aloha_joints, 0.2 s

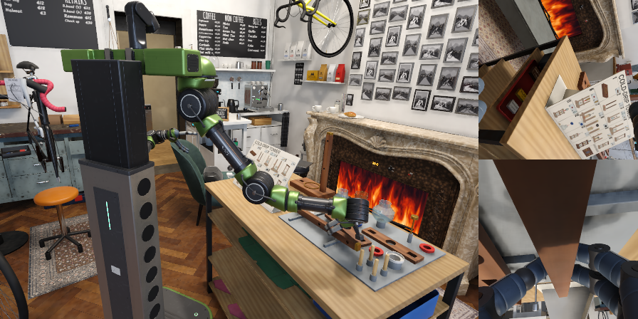R joints 84 34 58 54 -87 147, 286 -730 51, 38 52 -76, -81 59 1, 14, tips 0 -15 144, 12 16 146, -12 16 147. L joints 23 11 98 103 -86 86, 611 195 224, 57 -72 -40, -10 -54 84, 126, tips 0 75 145, 12 -74 147, -12 -74 147. Torso joints 616. Base. Camera -770 -794 657, 86 40 -31, 43 -90 2
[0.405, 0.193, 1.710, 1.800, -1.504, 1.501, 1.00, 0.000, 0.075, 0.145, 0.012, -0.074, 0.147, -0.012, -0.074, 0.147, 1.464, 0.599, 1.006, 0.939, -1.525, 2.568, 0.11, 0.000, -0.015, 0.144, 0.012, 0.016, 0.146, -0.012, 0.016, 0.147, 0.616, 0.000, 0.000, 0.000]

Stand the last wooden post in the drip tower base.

[0.405, 0.193, 1.709, 1.801, -1.505, 1.501, 1.00, 0.000, 0.075, 0.145, 0.012, -0.074, 0.147, -0.012, -0.074, 0.147, 1.464, 0.596, 1.100, 0.938, -1.580, 2.643, 0.00, 0.000, 0.008, 0.132, 0.012, -0.004, 0.138, -0.012, -0.005, 0.138, 0.616, 0.000, 0.000, 0.000]
